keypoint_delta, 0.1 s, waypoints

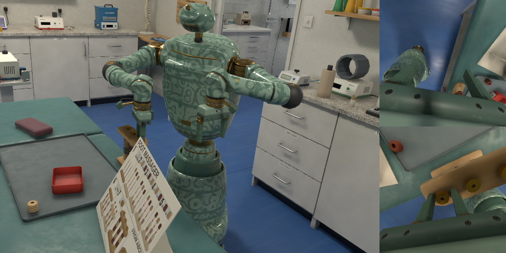R -148 591 1324, -1 100 0, -38 -1 93, 36. L 120 517 1211, 0 100 0, -83 0 -56, 95. Base. Camera 1463, 3 37 93, 100 -8 0

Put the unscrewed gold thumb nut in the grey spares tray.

R500500499454500504547500499 L500500500500500500500500500 B500500500
